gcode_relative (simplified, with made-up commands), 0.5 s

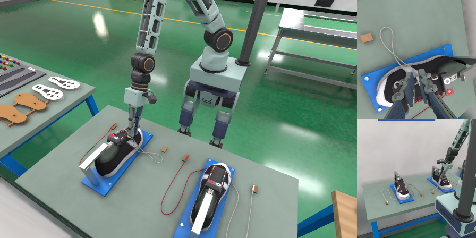R 532 -172 137, 45 -1 -89, 89 -1 45, 12. Base. Camera 892 206 698, -64 -30 -71, -44 90 2

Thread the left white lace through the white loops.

G91 G1 X8.3 Y0.8 Z-17.1
